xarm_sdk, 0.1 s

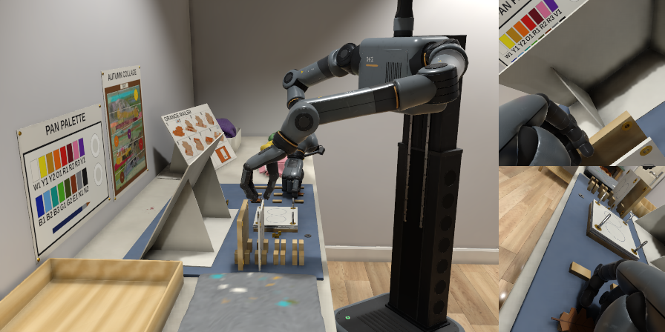R 385 -143 8, 1 0 -100, 75 66 0, 26, tips 17 17 107, 27 75 108, 6 44 75, -13 40 67. L 728 228 181, 0 -1 -100, -84 54 0, 12, tips 17 -33 123, 25 -61 125, 6 -61 125, -14 -61 121. Base. Camera 1276 1236 557, -44 -86 -26, -89 46 -2
right.set_servo_cartesian([384.8, -143.4, 7.8, 179.7, 0.4, 131.7])
right.set_gripper_position(226)
right.move_thumb(17.1, 17.3, 107.3)
right.move_index(26.6, 74.9, 108.4)
right.move_middle(5.6, 43.9, 74.9)
right.move_ring(-13.1, 40.3, 66.6)
left.set_servo_cartesian([727.8, 227.5, 180.6, -179.7, -0.2, -122.8])
left.set_gripper_position(105)
left.move_thumb(16.7, -32.8, 123.1)
left.move_index(24.8, -60.9, 124.7)
left.move_middle(5.6, -61.3, 124.9)
left.move_ring(-13.8, -61.1, 120.8)
base.move(0.0, 0.0, 0.0)

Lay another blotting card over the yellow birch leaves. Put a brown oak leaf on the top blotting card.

right.set_servo_cartesian([384.3, -144.7, 8.7, 180.2, 0.2, 132.2])
right.set_gripper_position(191)
right.move_thumb(17.1, 22.3, 107.3)
right.move_index(25.6, 70.9, 108.4)
right.move_middle(5.6, 43.9, 75.4)
right.move_ring(-13.2, 40.3, 66.4)
left.set_servo_cartesian([728.4, 227.3, 180.3, -179.8, -0.2, -122.8])
left.set_gripper_position(108)
left.move_index(24.8, -60.8, 124.7)
left.move_middle(5.6, -61.7, 124.9)
left.move_ring(-13.7, -61.1, 120.8)
